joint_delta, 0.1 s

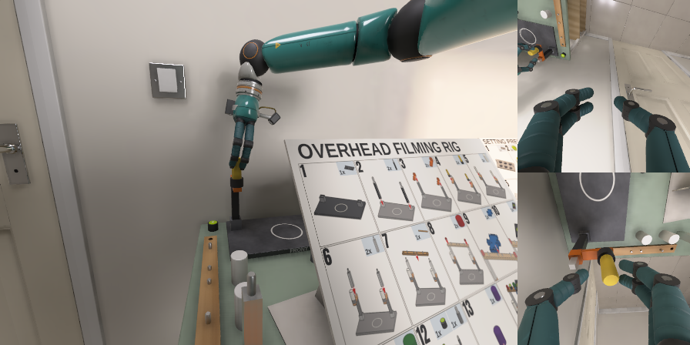R joints 97 86 -76 91 -71 79 59, 522 -352 212, 9 19 -98, -85 53 3, 42, tips 0 -30 145, 12 29 147, -12 29 146. L joints 149 -11 96 48 103 109 64, 576 -2 532, 38 -18 -91, 42 91 0, 28, tips 0 23 145, 12 -22 147, -12 -22 147. Torso joints 449. Base. Head -46 11. Camera 170 -67 267, 69 -71 -18, -72 -70 0

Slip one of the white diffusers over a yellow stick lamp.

R521496509486505535498501t500500500i500500500m500500500 L500500500500500500500499t500500500i500500500m500500500 B500500500 E501500
